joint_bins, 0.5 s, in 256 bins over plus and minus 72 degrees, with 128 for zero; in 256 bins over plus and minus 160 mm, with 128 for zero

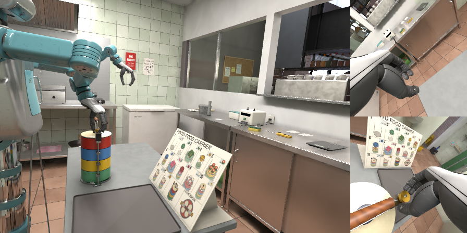R joints 89 23 -112 119 61 -105 156, 376 -147 1054, -1 0 -100, 56 -83 0, 34, tips 15 22 124, 24 71 125, 6 71 125. L joints 80 38 -54 84 54 -87 35, 599 251 1257, 0 0 -100, -100 0 0, 28, tips 15 -25 125, 21 -68 126, 4 -69 125. Torso joints 468. Base. Camera 273 -1104 1279, 45 88 -16, 89 -45 6

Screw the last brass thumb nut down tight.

143 159 105 151 78 188 46 90 128 128 128 128 128 128 129 128 128 128 128 128 128 128 128 128 75 128 128 128 128 128 128 128 128 128 128 128 128 128
